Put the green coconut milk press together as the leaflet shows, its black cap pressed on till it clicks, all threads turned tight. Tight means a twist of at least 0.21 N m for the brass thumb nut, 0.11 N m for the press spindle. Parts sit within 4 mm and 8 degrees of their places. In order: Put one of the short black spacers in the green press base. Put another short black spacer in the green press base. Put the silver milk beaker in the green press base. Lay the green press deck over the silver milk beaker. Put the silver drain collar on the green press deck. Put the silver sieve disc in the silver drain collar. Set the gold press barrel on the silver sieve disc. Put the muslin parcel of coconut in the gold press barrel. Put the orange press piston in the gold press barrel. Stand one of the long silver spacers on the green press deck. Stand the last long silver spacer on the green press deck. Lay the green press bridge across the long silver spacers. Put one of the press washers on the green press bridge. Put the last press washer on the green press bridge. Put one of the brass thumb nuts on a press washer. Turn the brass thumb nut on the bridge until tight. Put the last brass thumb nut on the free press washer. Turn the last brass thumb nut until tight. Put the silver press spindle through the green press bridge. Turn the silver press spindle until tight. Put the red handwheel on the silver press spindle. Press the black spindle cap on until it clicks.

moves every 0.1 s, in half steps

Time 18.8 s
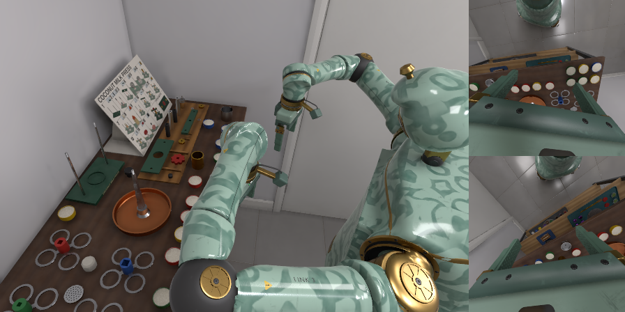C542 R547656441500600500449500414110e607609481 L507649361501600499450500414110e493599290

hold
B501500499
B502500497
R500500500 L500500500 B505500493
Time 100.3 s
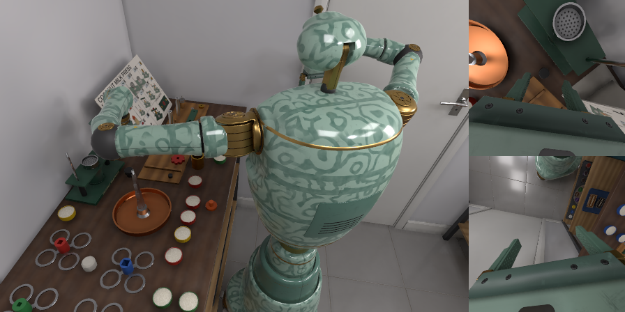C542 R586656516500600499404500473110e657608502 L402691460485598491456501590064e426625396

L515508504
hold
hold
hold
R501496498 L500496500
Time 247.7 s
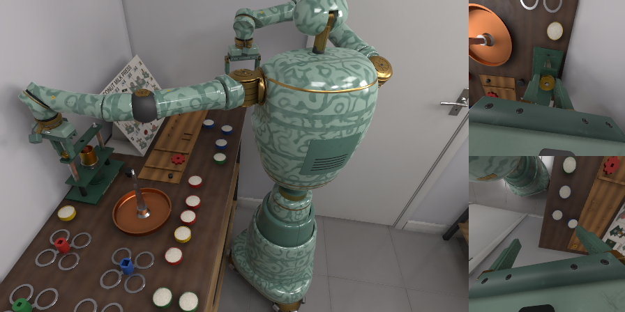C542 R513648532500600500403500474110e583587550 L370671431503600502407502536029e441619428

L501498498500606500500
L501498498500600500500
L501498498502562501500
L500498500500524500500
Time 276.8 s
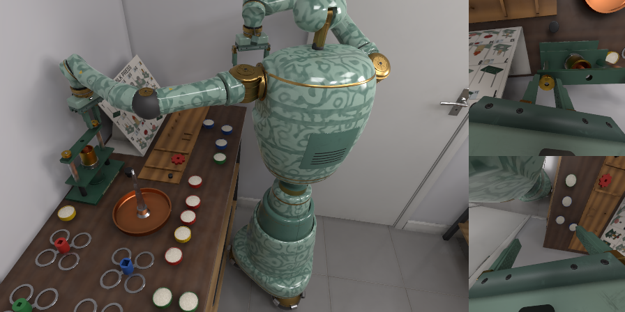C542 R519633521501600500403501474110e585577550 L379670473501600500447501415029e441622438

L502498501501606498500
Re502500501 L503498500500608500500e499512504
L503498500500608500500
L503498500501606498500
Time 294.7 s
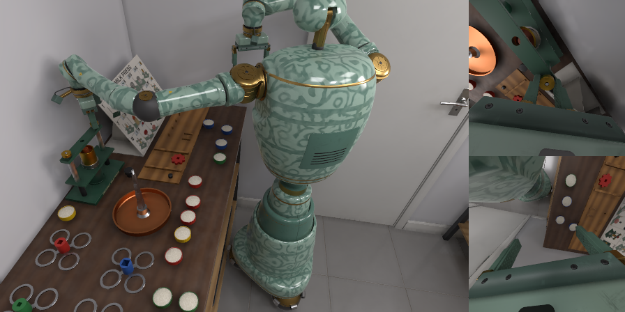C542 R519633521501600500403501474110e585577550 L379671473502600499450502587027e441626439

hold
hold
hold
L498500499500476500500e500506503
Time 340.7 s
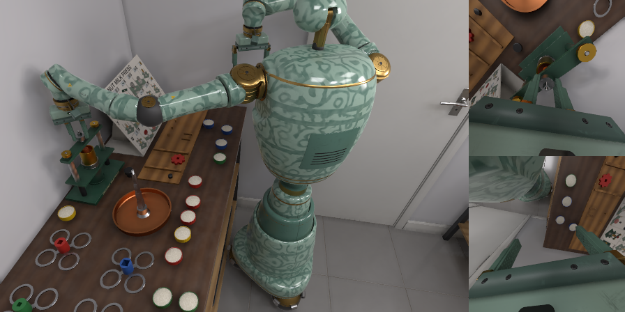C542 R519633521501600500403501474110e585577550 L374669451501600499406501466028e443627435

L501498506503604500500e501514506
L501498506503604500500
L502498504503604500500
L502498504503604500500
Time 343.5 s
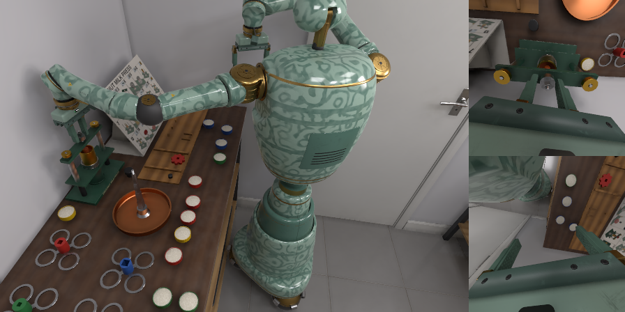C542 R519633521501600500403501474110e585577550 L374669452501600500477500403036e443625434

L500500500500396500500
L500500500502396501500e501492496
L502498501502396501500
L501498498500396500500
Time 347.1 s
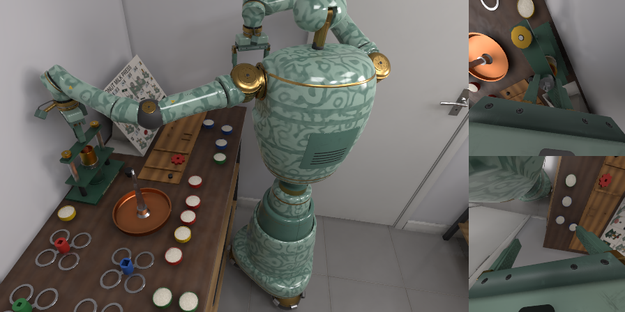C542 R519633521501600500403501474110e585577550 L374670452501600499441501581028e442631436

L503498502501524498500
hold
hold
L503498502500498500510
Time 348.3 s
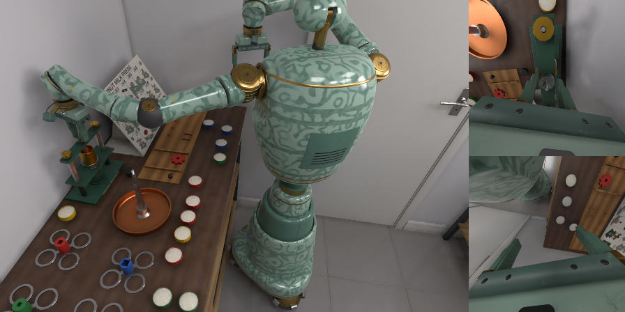C542 R519633521501600500403501474110e585577550 L374669452501600500408501538036e442630436

L500500500500396500500
L500500500500396500500e502496497
L501498498500396500500
L502498501500394500500
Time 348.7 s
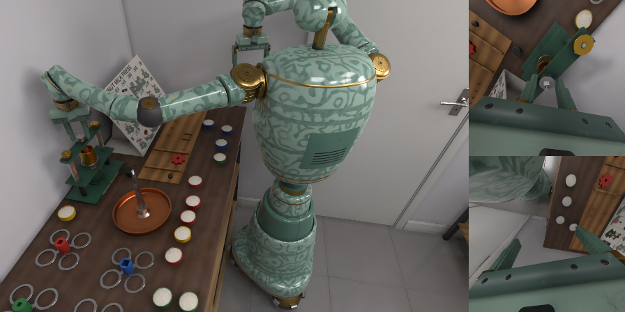C542 R519633521501600500403501474110e585577550 L374670452501600500404501472036e443628435

L502500501500396500500
L500500500500396500500e502494497
L501498498500396500500
L500498500500396500500
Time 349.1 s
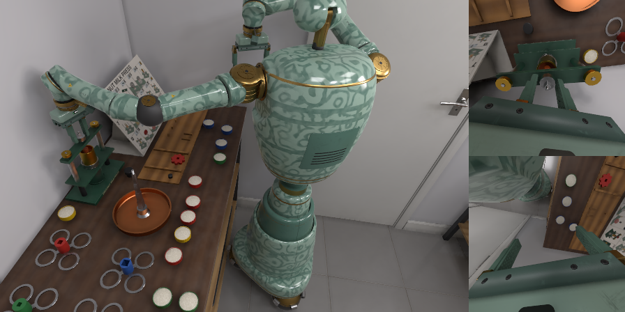C542 R519633521501600500403501474110e585577550 L374670452500600500459500409036e443626434

L501498498500396500500e501492496
L500500500500396500500
L500500500500394500500
L500498500500394500500
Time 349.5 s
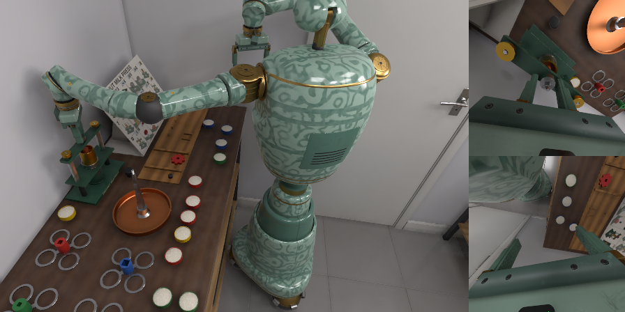C542 R519633521501600500403501474110e585577550 L374670452500600500526500403036e443623433

L501498498500396500500e501496498
L501498498500396500500
L500500500502396501500
L502500501500396500500
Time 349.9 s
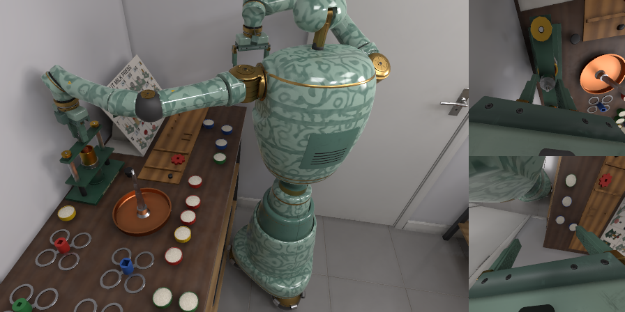C542 R519633521501600500403501474110e585577550 L374670452500600499586500449036e444621433

L503498500500396500500
L500498500500402500500e503492500
L501500498500438500500
hold
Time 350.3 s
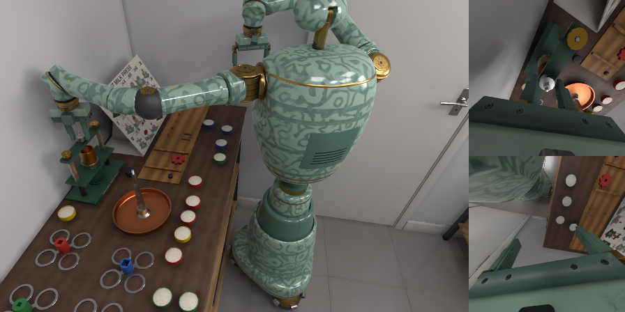C542 R519633521501600500403501474110e585576550 L374670452500600499599500512036e443619433

hold
L500498500500500500500
hold
hold
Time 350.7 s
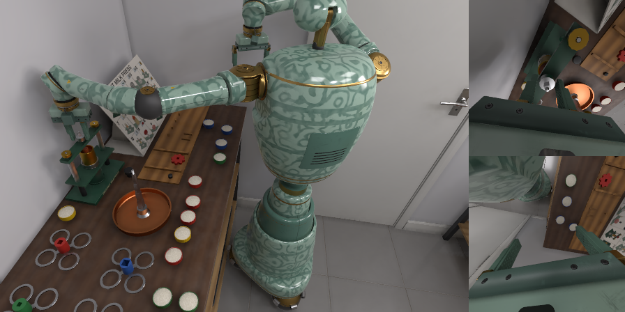C542 R519633521501600500403501474110e585577550 L374670452500600499599500512036e443619433

L502498501502544501481
L502498501502586501500
L500498500500604500500e503514500
L500498500500604500500
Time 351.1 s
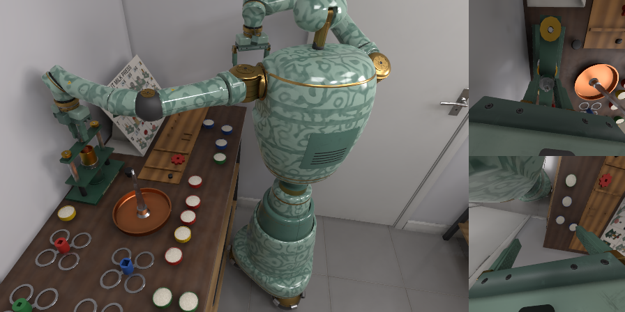C542 R519633521501600500403501474110e585577550 L374670452500600499589500455028e444621433

L500498500502604501500
L500498500502606501500e500514500
L500498500502606501500
L499498502502604501500
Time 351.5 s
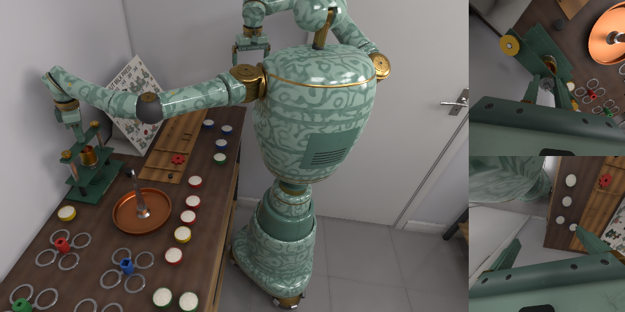C542 R519633521501600500403501474110e585577550 L374670452500600500532500405028e444623433

L499498502502604501500
L499498502502606501500e498514503
L499498502502606501500
L499498502502604501500
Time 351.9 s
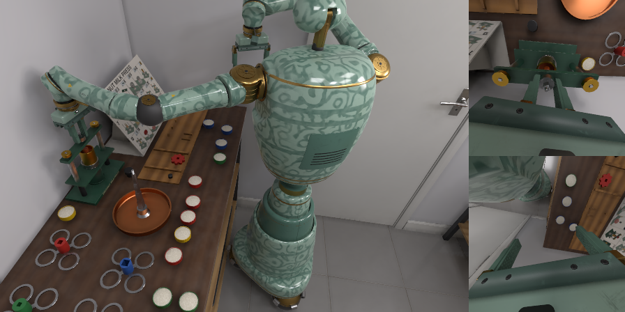C542 R519633521501600500403501474110e585577550 L374670452501600500457501410028e443625434

Re499500502 L499498502502604501500e498512506
L499498502502604501500
L500498503502604501500
L500498503503606500500
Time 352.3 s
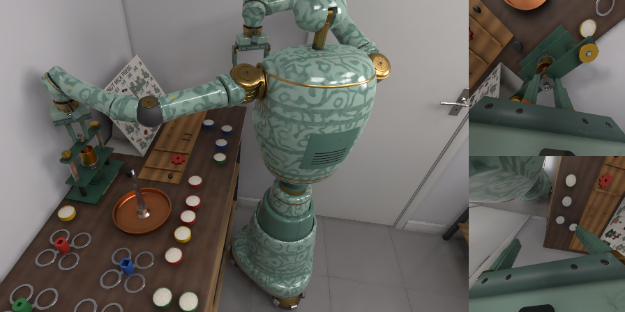C542 R519633521501600500403501474110e585577551 L374670452501600500410501456028e443627435

L500498503503606500500e498512509
L500498503502604501500
L500498503502604501500
L502498501502604501500
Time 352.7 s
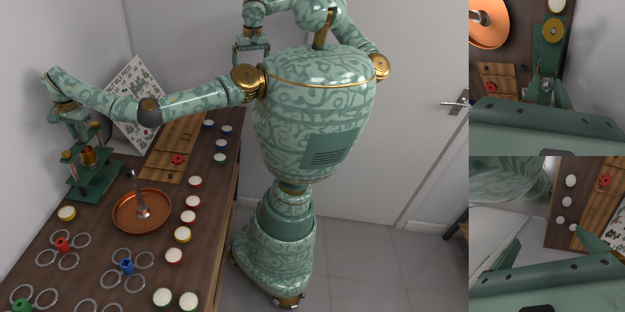C542 R519633521501600500403501474110e585577551 L374670452502600500405502531028e442629436

L502498501500606500500e497510508
L502498501500598500500
L503498502502562501500
hold
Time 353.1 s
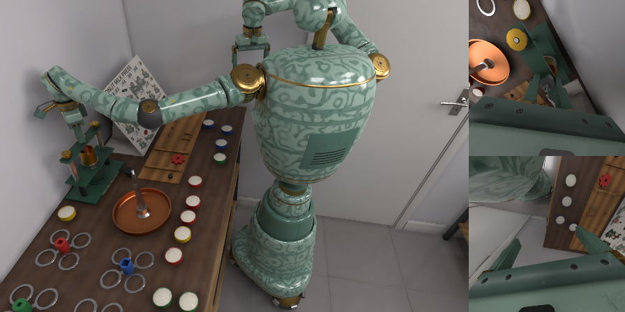C542 R519633521501600500403501474110e585577551 L374670452501600499444502583028e442631437

L502498501501504498500
hold
hold
L503498502500500500510
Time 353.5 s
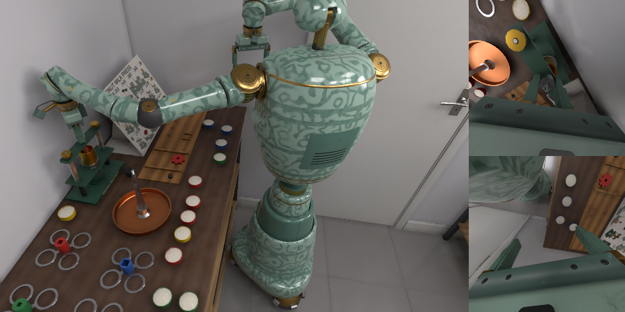C542 R519633521501600500403501474110e585577551 L374670452502600499445502583028e442630437

L503498502500500500508
L503498500500492500500
L501500498500456500500
L500500497500418500500e501498498
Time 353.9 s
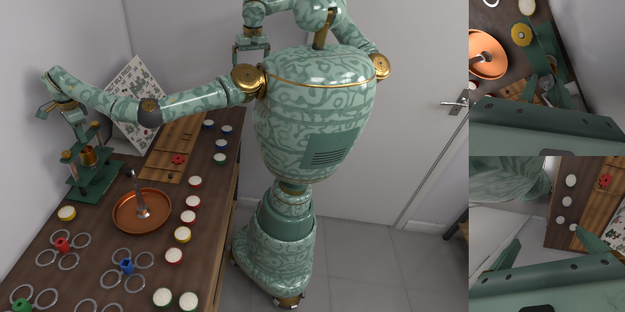C542 R519633521501600500403501474110e585577551 L374670452502600499428502570036e442630437

L500498500500398500500
L502498501500396500500
L500498500500396500500
L500500500500396500500e504496495
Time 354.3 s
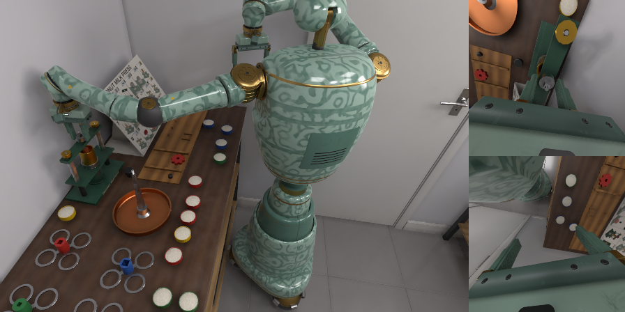C542 R519633521501600500403501474110e585577551 L374670452501600500400501500036e443628436

L500500500500394500500
L501498498500394500500
L501498498500396500500
L502498501500396500500e504494495
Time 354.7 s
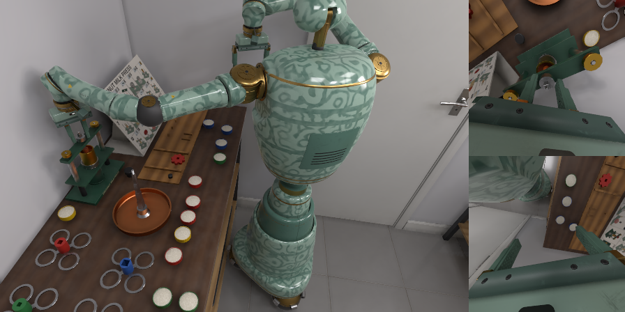C542 R519633521501600500403501474110e585577551 L374670452500600501428501430036e443626434

L500500500500396500500
L500500500500396500500
L501498498500394500500e502494494
L500498500500394500500
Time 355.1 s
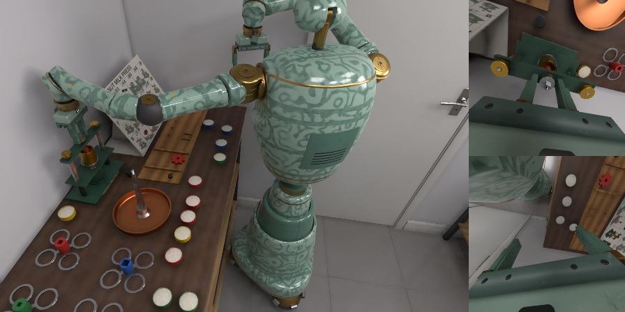C542 R519633521501600500403501474110e585577551 L374670452500600500488500401036e443625433

L500500500500396500500
L500500500500396500500
L501498498502394501500e502490494
L503498500502394501500
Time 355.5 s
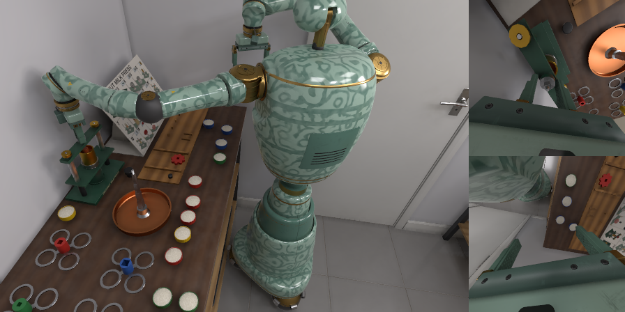C542 R519633521501600500403501474110e585577551 L374670452499600500568500427036e444622433

L503498500500396500500
L500498500500396500500e499492502
L500498500500396500500
L500500500500402500500
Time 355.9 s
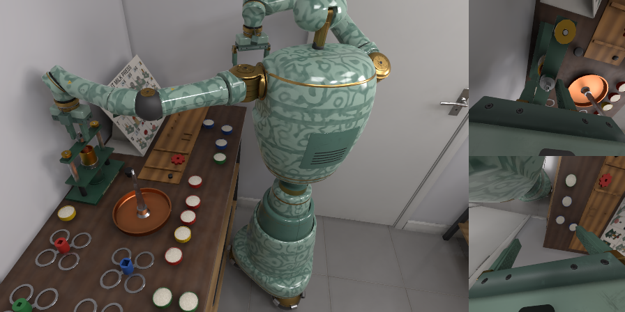C542 R519633521501600500403501474110e585577551 L374670452500600499600500495036e444620433

L501500498500438500500
hold
hold
L502498501500500500500
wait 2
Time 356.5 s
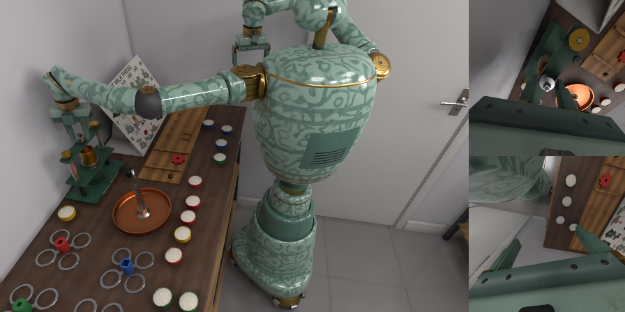C542 R519633521501600500403501474110e585577551 L374670452500600498599500514036e444619433

L500500500500544500481
L500500500500586500500e500514500
L501500498500604500500
L498500499500606500500
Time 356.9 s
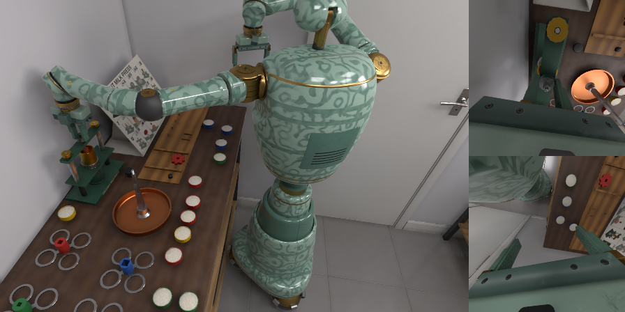C542 R519633521501600500403501474110e585577551 L374670452500600499594500465028e444621433

L498500499500606500500e503516500
L498500499502604501500
L497500500502604501500
L497498500502604501500
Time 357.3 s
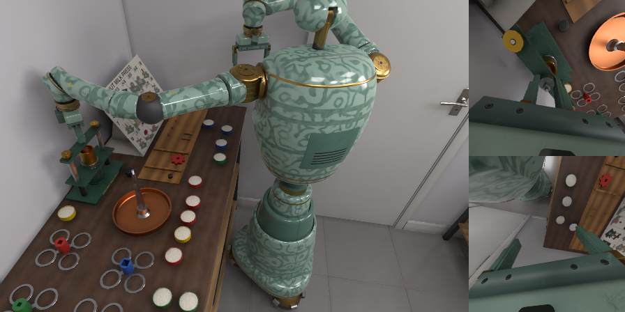C542 R520633521501600500403501474110e585577551 L374670452500600500542500409028e444623433

L497498500502606501500e499514502
L499498502502606501500
L499498502502606501500
Re502500501 L499498502502604501500e498512506
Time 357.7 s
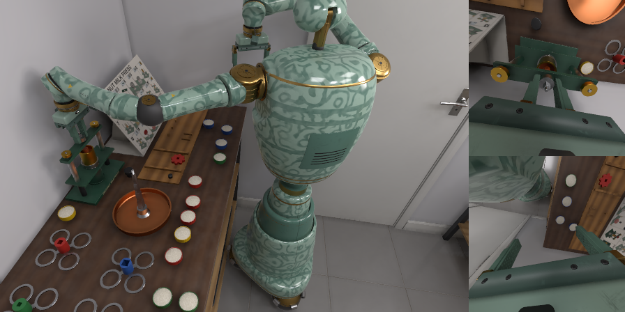C542 R519633521501600500403501474110e585577551 L374670452501600501467501406028e443625433

L499498502502604501500
L499498502502606501500
L499498502502606501500e495510509
L500498503502606501500
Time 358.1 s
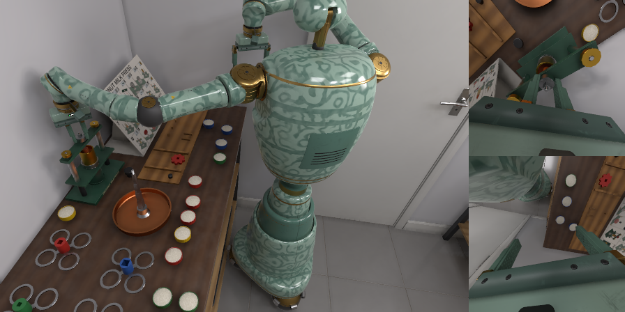C542 R519633521501600500403501474110e585577551 L374670452501600501410502456028e443628435

L500498503502604501500
L500498503503604500500
L500498503503606500500e497510510
L500498503502606501500
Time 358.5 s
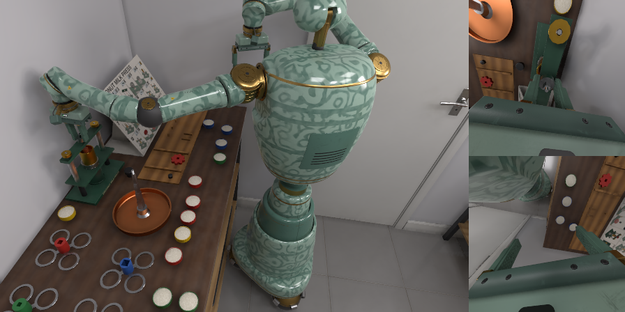C542 R519633521501600500403501474110e585577551 L374671452502600500402502521028e442629436

L502498501502606501500
L502498501502598501500
L502498501500562500500e501510506
L503498502500524500500
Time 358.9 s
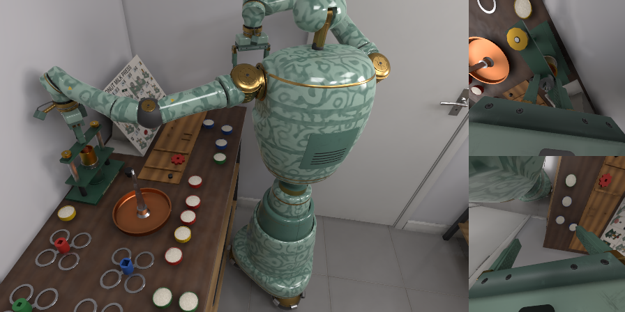C542 R519633521501600500403501474110e585577551 L374671452502600499441502581028e442631437

hold
hold
L502498501500498500510
L502498501500498500508
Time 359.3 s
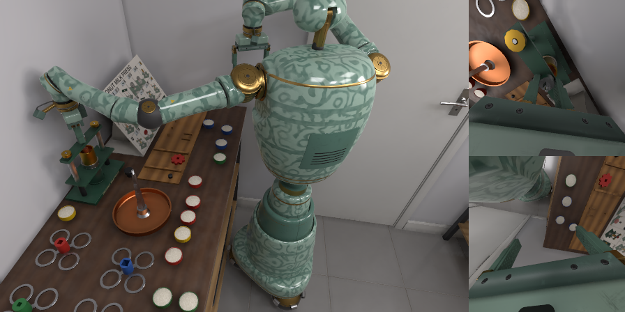C542 R519633521501600500403501474110e585577551 L374671452502600499445502583028e442631438

hold
hold
L501500498500492500500
L503500500500458500500
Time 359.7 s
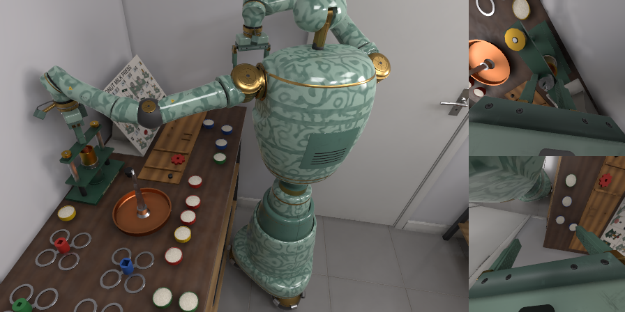C542 R519633521501600500403501474110e585577551 L374671452502600499443502582036e442631437

L502498501500418500500
L500498500500398500500
L500498500500396500500e504496495
L500500500502396501500
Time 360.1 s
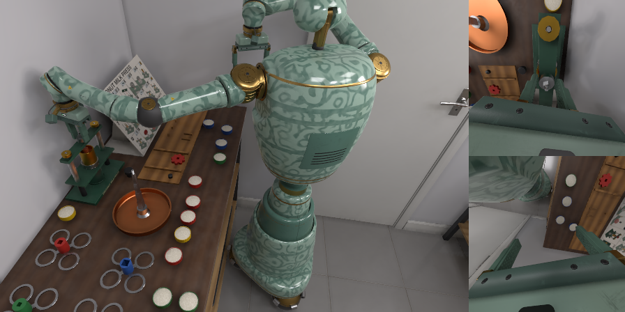C542 R519633521501600500403501474110e585577551 L374671452502600500404502529036e442629436

L500500500500394500500
L501498498500394500500
L500498500500396500500e501494496
L501500498500396500500
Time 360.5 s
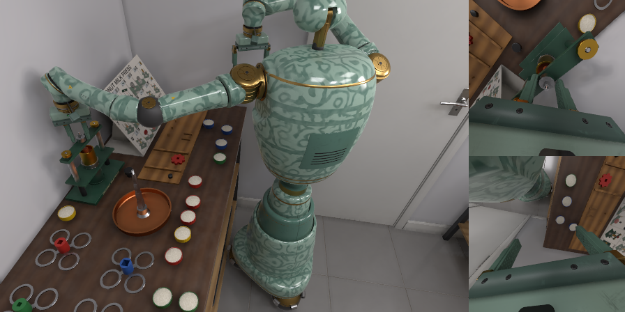C542 R519633521501600500403501474110e585577551 L374671452501600501411501453036e443628434

L502498501500396500500
L500498500500396500500e504492495
L500498500500396500500
L500500500500396500500
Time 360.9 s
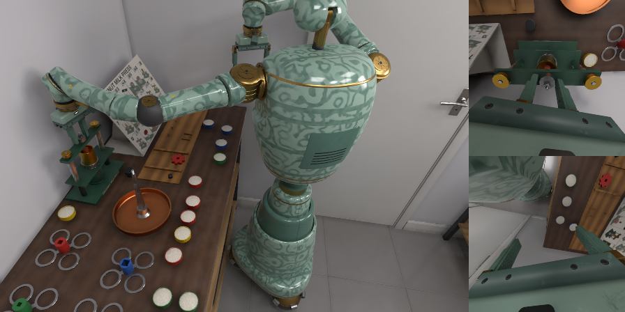C542 R519633521501600500403501474110e585577551 L374670452499600501460501409036e443626433

L501500498500394500500e501492496
L501498498502394501500
L500498500502396501500
L501500498500396500500
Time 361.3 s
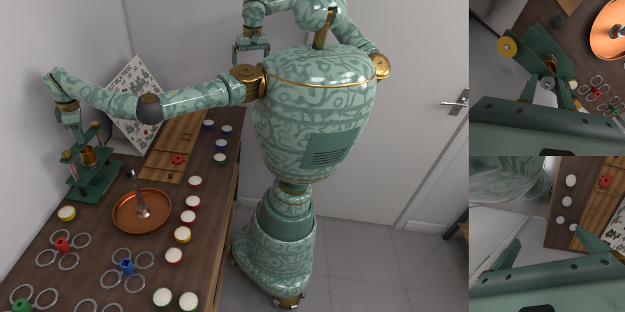C542 R519633521501600500403501474110e585577551 L374671452499600500544500410036e444623432

L502498501500396500500e500490500
L502498501500396500500
L500500500500396500500
L501500498500394500500e502492501
